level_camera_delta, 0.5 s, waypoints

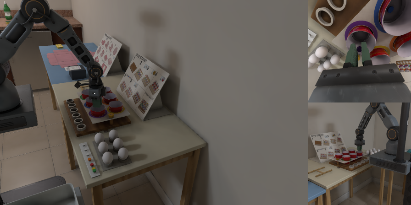R -260 588 994, 0 100 -1, 3 1 100, 13. Base. Camera 705, 3 49 87, 100 -6 0

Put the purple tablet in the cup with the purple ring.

R500504504501500500497 B500500500
